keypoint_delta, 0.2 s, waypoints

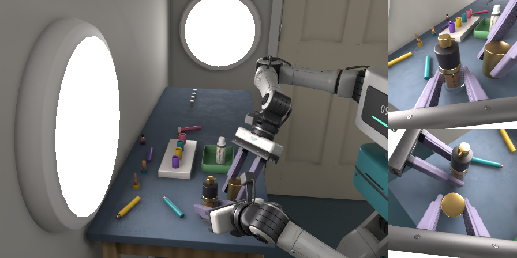R 117 546 837, -40 86 -31, -61 0 79, 43. L 46 564 798, -42 42 80, 89 0 46, 43. Base. Camera 590, 1 40 92, 100 -2 0

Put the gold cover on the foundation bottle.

R500465500494499508506499492 L500500500492499495509499504 B500500500
